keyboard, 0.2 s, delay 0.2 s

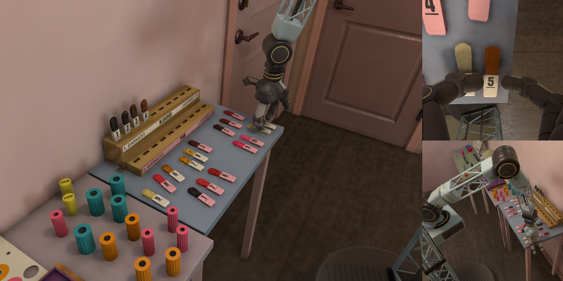R 229 648 993, 2 100 4, 55 -4 84, 23, tips 0 -25 158, 30 125 157, 0 22 160, -30 124 157. Camera 1464, 3 60 80, 100 -5 0

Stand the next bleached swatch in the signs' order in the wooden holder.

> f1 x1
